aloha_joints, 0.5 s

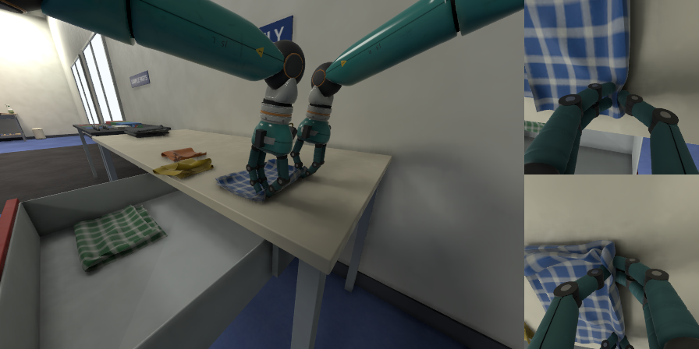R joints 112 48 -102 62 -69 60 -9, 661 -177 821, 12 12 -98, -74 -65 -17, 0, tips 0 -8 147, 12 8 148, -12 10 148. L joints 112 21 -87 68 -94 81 -67, 551 -52 822, 13 11 -99, -74 -65 -17, 3, tips 0 16 146, 12 -3 147, -12 -6 147. Torso joints 414. Base. Head -6 20. Camera 192 -9 985, 93 -9 -34, -10 -99 0
[1.961, 0.358, -1.522, 1.183, -1.645, 1.422, -1.167, 0.02, 0.000, 0.016, 0.146, 0.012, -0.003, 0.147, -0.012, -0.006, 0.147, 1.947, 0.840, -1.782, 1.086, -1.198, 1.050, -0.152, 0.00, 0.000, -0.008, 0.147, 0.012, 0.008, 0.148, -0.012, 0.010, 0.148, 0.414, 0.000, 0.000, 0.000, -0.101, 0.351]

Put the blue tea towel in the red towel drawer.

[2.004, 0.366, -1.525, 1.209, -1.651, 1.460, -1.143, 0.00, 0.000, 0.004, 0.142, 0.012, 0.006, 0.143, -0.012, 0.002, 0.143, 1.975, 0.881, -1.763, 1.130, -1.201, 1.039, -0.141, 0.00, 0.000, 0.005, 0.141, 0.012, -0.002, 0.144, -0.012, -0.003, 0.144, 0.414, 0.000, 0.000, 0.000, -0.102, 0.352]
